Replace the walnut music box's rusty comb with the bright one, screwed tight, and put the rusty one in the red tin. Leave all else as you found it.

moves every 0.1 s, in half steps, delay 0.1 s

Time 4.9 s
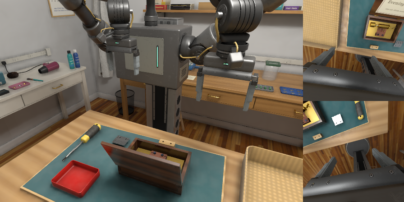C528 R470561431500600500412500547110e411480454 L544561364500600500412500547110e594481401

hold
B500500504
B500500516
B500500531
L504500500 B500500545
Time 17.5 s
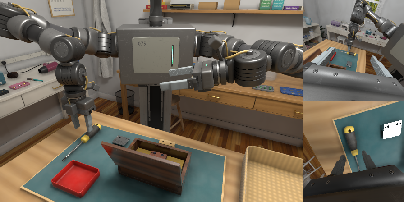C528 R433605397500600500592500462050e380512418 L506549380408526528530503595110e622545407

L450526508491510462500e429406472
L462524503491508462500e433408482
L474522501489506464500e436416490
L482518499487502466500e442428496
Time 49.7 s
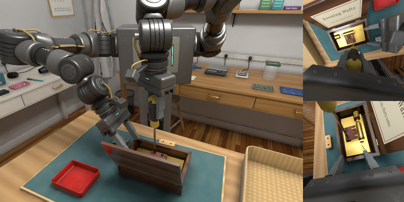C528 R482604372553582479463500407059e388530406 L500572368500600500431500572033e548493408

hold
L500504498
hold
L500496498500520500500
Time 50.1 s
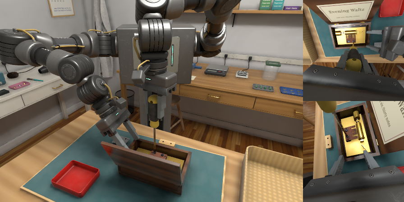C528 R482604372553582479463500407059e388530406 L500572368500600500422500563033e548493408

L500482498500556500500
L502478498500590500500e493466526
L502486498500610500500e493466528
L504496496500620500500e493472524
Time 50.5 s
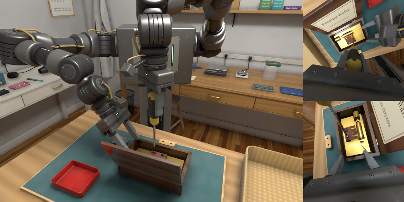C528 R482604372553582479463500407059e388530406 L500569368500600500459500591033e547489411

L502500494500624500500
L502500494500622500500
L500500496500624500500e496496504
L500502496500624500500e500504496
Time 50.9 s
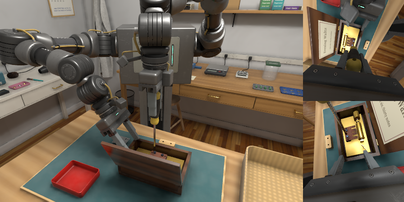C528 R482604372553582479463500407059e388530406 L500568367500600500546500589033e545484415

L500502496500622500500e500504496
L500502496500622500500e496502498
L498502496500624500500e496504498
L498502496500622500500e494502500
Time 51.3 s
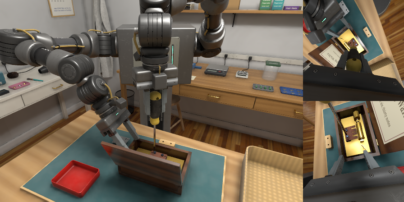C528 R482604372553582479463500407059e388530406 L500569367500600500595500531033e545485415

L496502498500622500500e496502498
L496500500500624500500e496502498
L496502500500626500500e496500500
L498502500500624500500e496498502
